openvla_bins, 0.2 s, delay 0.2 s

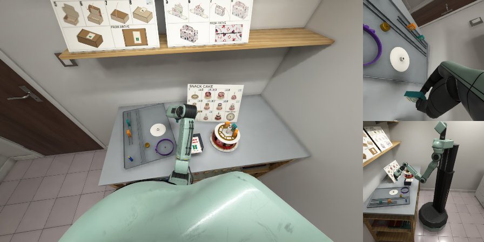R -30 -31 847, 24 12 96, -93 -26 27, 4, tips 19 40 148, 21 70 150, 8 55 76, -13 51 68. Base. Head -43 52. Camera 1611, 0 -62 -79

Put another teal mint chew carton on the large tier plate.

164 130 118 129 134 136 0 128 128 128 128 128 128 128 128 128 128 128 128 128 128 128 128 128
